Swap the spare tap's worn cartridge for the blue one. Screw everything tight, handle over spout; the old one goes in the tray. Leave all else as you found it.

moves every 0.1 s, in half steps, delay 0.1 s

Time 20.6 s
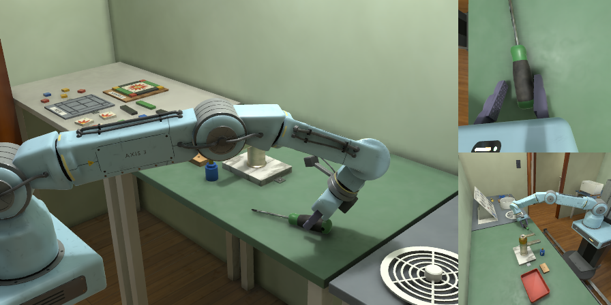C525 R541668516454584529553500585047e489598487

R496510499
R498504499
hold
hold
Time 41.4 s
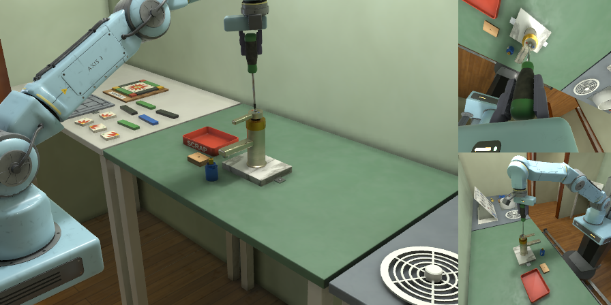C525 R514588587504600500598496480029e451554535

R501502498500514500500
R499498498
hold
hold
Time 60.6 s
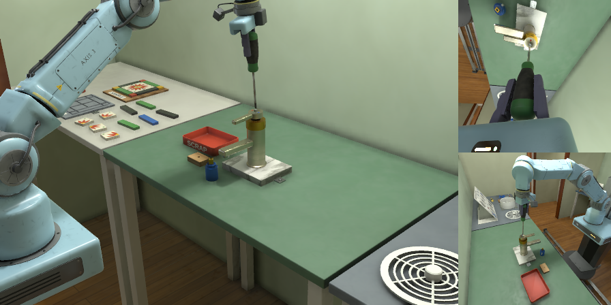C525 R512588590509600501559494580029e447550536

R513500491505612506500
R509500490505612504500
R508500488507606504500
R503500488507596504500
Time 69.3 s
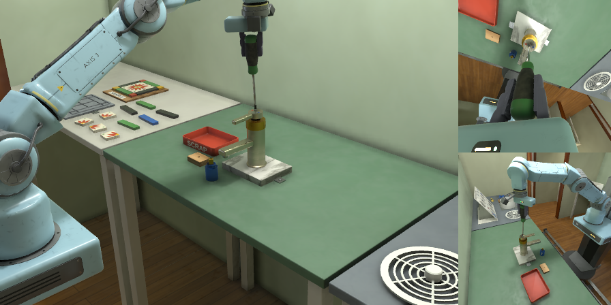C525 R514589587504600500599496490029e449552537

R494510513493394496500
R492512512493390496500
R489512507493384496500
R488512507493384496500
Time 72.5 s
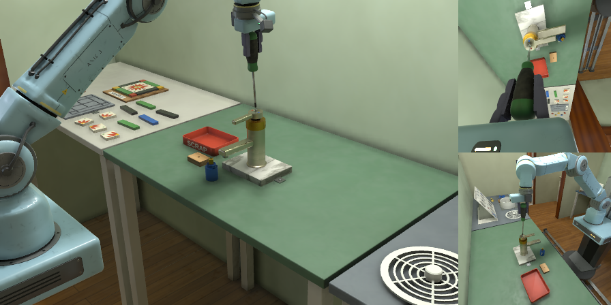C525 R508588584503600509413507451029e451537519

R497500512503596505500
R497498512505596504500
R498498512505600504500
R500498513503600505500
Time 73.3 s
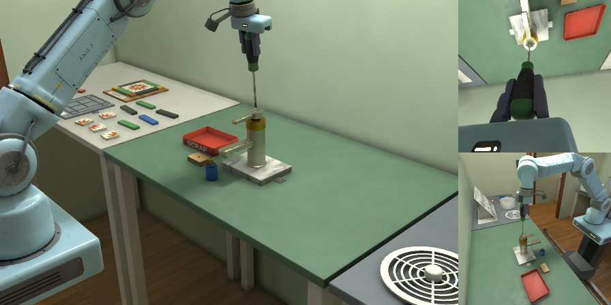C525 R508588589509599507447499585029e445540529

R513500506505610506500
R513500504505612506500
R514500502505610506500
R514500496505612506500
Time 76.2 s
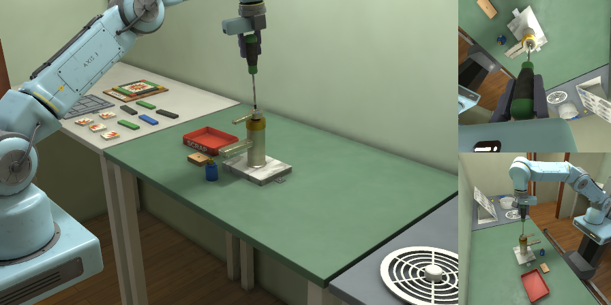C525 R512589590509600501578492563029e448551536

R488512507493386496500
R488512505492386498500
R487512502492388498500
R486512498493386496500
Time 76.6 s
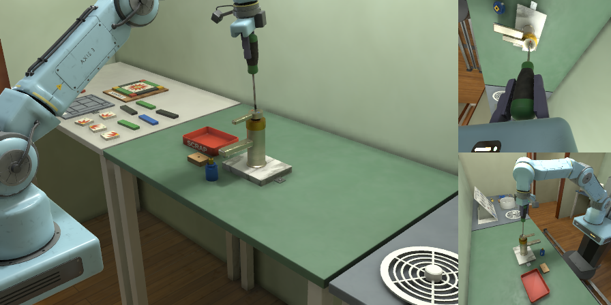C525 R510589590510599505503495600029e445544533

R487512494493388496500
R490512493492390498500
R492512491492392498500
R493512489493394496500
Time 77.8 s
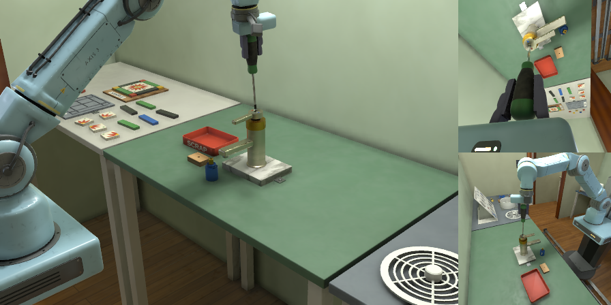C525 R508590584502600509421507440029e452538519

R512510495495404496500e535528487
R513508498495402496500e547538483
R513508498496420499500e539534489
R509508498498444499500e521520498
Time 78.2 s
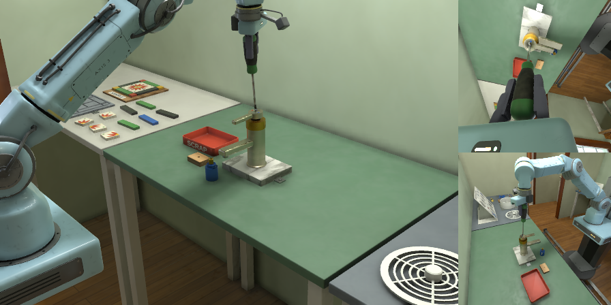C525 R510590583500600506476506403029e459544517

R504508499498468499500e508512500
hold
hold
R502506501
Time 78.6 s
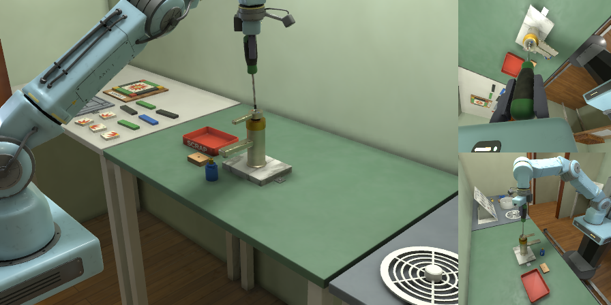C525 R511590583500600506490506401029e460545517

R501502502
R500492500
R500482500
R501472498
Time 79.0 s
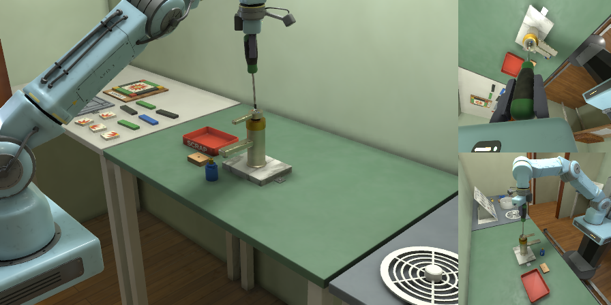C525 R511587583500600505490505401029e460546518

R505472497
R519476485501496496500
R536486471503492490500
R555508454507486483500
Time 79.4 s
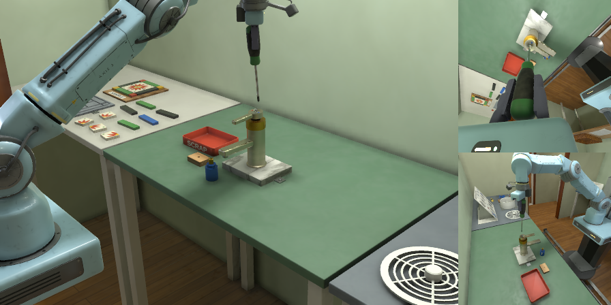C525 R515583580503600506493506400029e460545516

R568536445511480478500
R573558443512476472500e539486405
R573574444512472468500e541496404
R569582450510472465500e533502418
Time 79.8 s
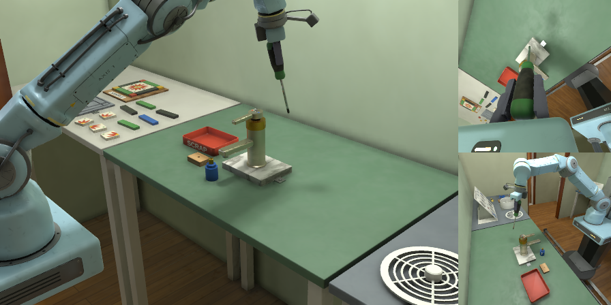C525 R530595567521597515512513402029e467542498

R564588452508472465500e529510429
R559594455506474464500e530518440
R556596460505474464500
R550600467505476464500
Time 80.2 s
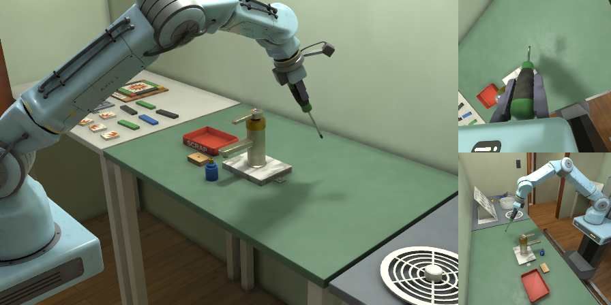C525 R544615557542587525535510407029e473545485

R543604469502478465500
R527590479502482473500
R514572489501488482500
R511560493500492485500e502516534
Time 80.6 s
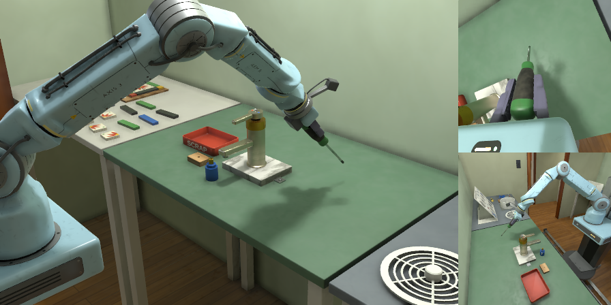C525 R550634552555577533548502413029e475549487

R504560495e508522521
R496560493499498496500e519532499
R485556487501500496500
R477550485
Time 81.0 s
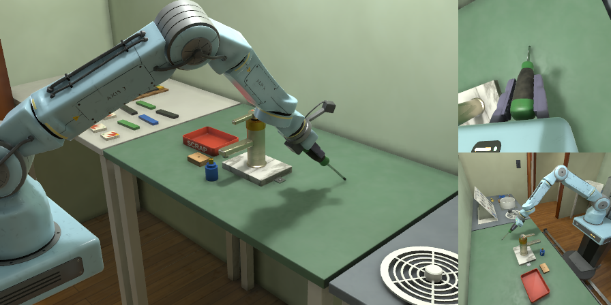C525 R549646551559573534551500414029e479556486

R474558482500500500500
R472566481499500502500
R475562484500500500500
R479560487500500500500
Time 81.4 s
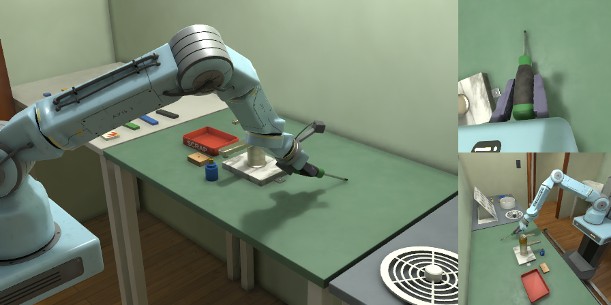C525 R543660547561571536551500414029e485566477

R486554492
R492542493498500501500
R495534494498500501500
R497530495
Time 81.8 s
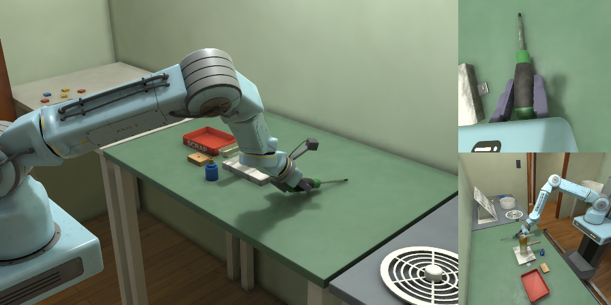C525 R542668546562570537551500414029e488574474

R499520498
R499512498
hold
hold
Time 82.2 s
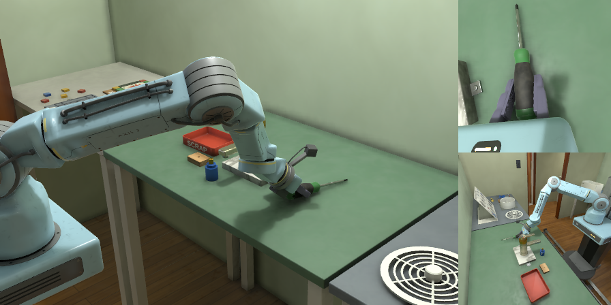C525 R541669546562570537551500414029e488576474

hold
R501502496498502501518
hold
R501500496
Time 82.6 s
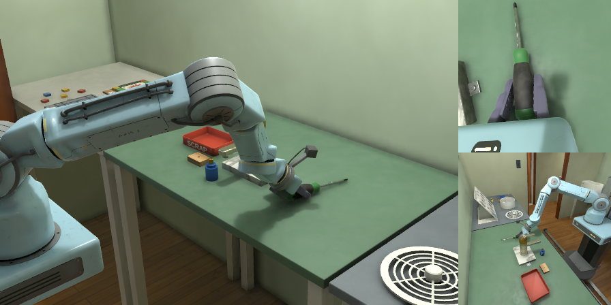C525 R542670545562570536550500414041e488576474

R503498497499500502500
hold
hold
hold
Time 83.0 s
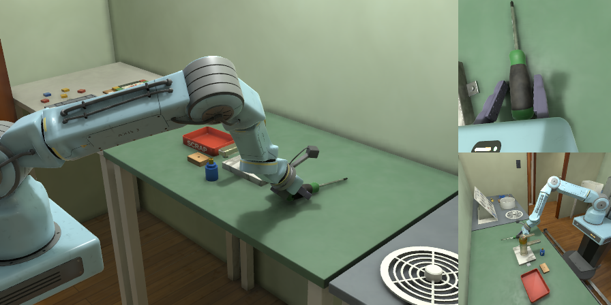C525 R542670545561571536550500414047e488575474

R498494499
R495486496
R490466497
R485446500499498502507
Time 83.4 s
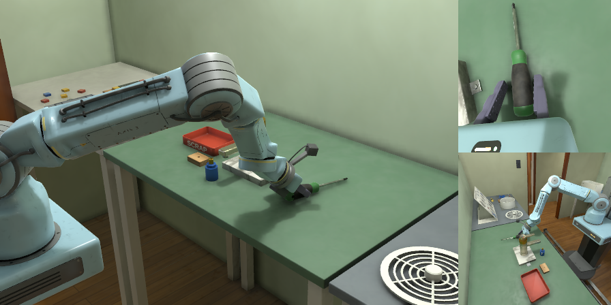C525 R541666544561571536550500414047e487571474

R476426510498496501500e474430503
R470410524498494501500
R463404541497492503500
R457406554496490505500
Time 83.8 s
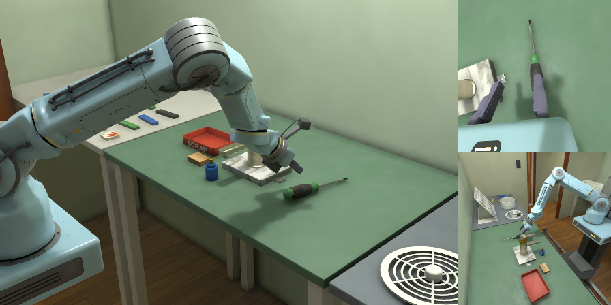C525 R533645551558573538555499417054e479554478

R451410565496492505500
R450418571497492503500e439430559
R447422578497492503500
R447432578499492504500
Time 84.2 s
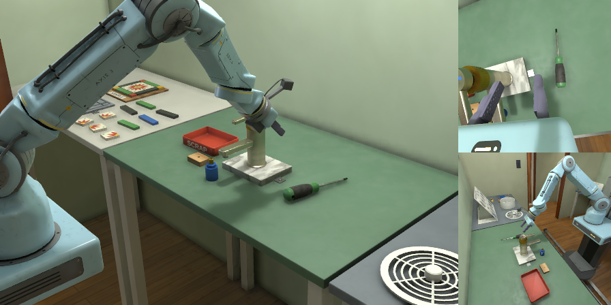C525 R523627567553575540560499420054e465537491

R452448577499492504500
R460466572497492503500e481494536
R473484555
R486498533499498502500
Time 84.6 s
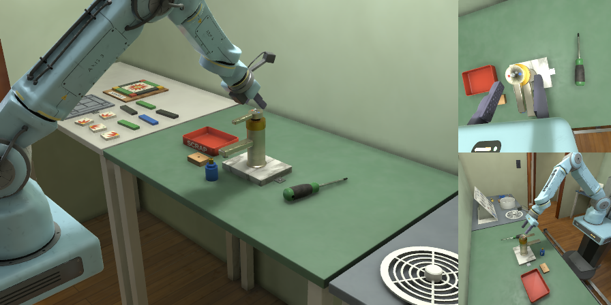C525 R516620580550576541564499423054e460534500

R494502515
hold
R500502500
hold
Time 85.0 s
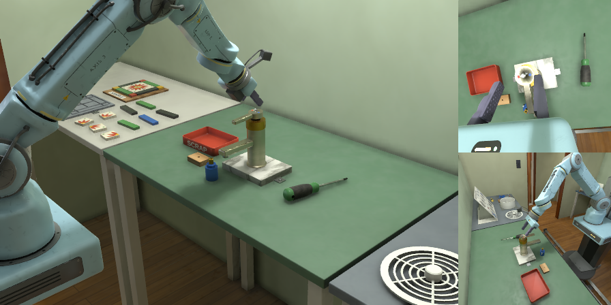C525 R515621582549577541564500423054e460535501

hold
hold
R502504501
R505512504
R508524509
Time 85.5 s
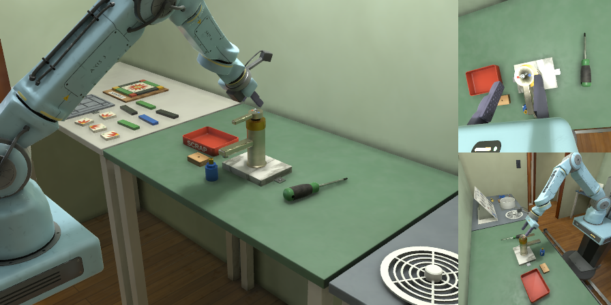C525 R515622583549577541564500423054e461536502

R510532509500498500500
R507532511
R505528510
R502518507
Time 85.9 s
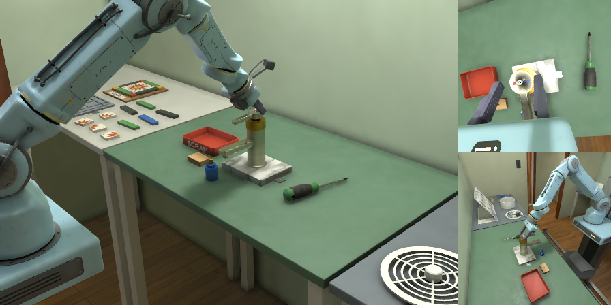C525 R517629585549577542565500424054e463541505

R501510502
hold
hold
R500500500500500500460
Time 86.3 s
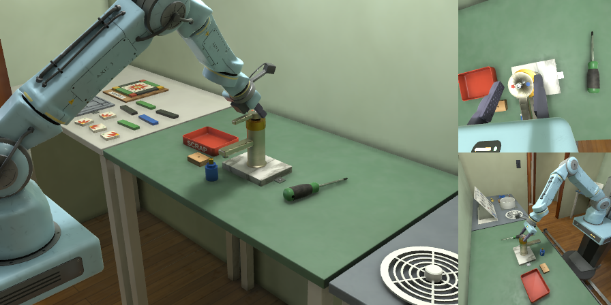C525 R517630585549577542565500424054e464542505

R500500500500500500460
R500500500500500500460
R500500500500500500460
R502500499500500500490
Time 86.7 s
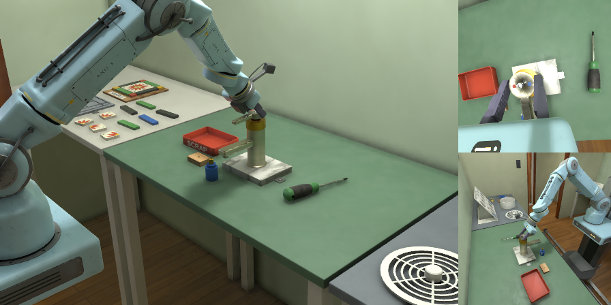C525 R517630585549577542565500424040e464542506

R502500499500500500490
R502500499500502500490
hold
R502500499500500500500
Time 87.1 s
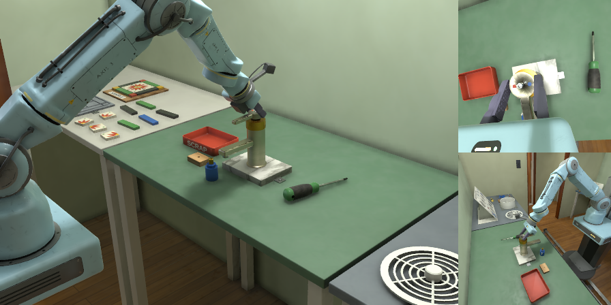C525 R517630586549577542565500424039e464542506

hold
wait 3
R502496499
R502492499
R502482499
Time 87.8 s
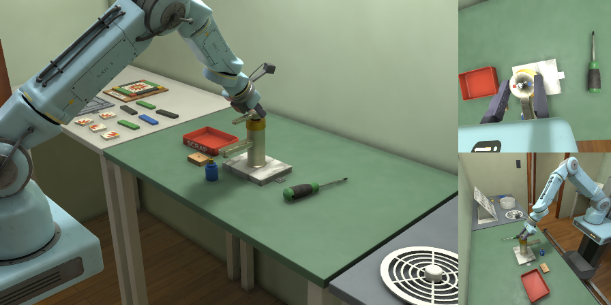C525 R517630586549577542565500424039e463541505

R502470499
R503448505500502500500
R504434516500504500500e493486488
R509434540499508502500
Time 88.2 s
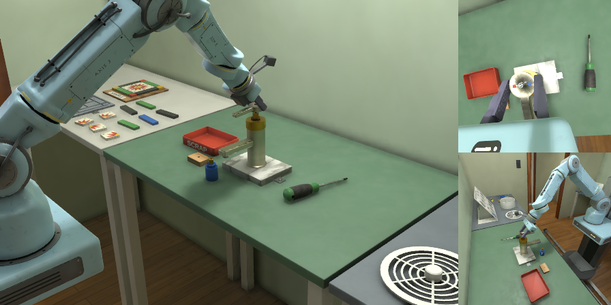C525 R518621586549577541564500423039e462538503

R514450565499512504500
R515488588499516504500
R516532592498518501500
R517568589498516501500
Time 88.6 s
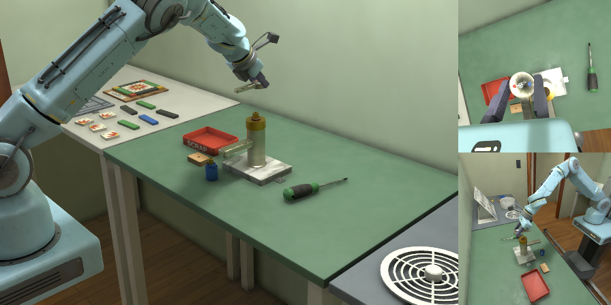C525 R521614601551578536556501417039e462548517

R516590578499516502500
R515606561500518500500
R510616549500518500500
R508618536500516500500
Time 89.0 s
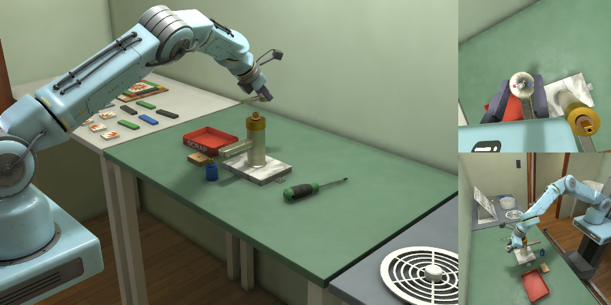C525 R524635617554580528545501411039e462571535

R507622527500514500500
R505616518498512499500e489610536
R502606509500508500500
R501584502501504498500
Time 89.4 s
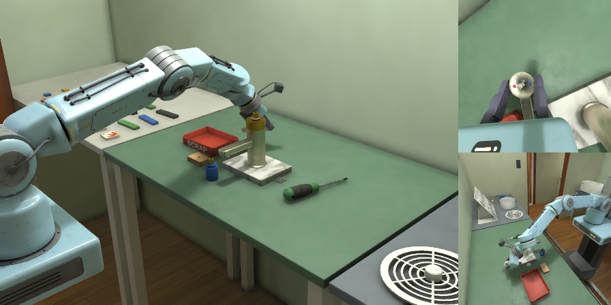C525 R525660622556580521536500407039e459595544

R502554501
R500530500
R500514500
hold
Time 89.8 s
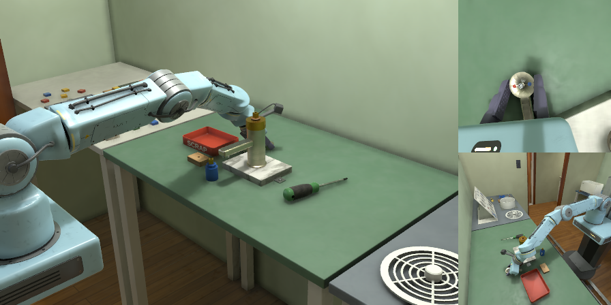C525 R526670623557579521535500406039e458601546

hold
R501504498499500502515
R501502498
R501498496
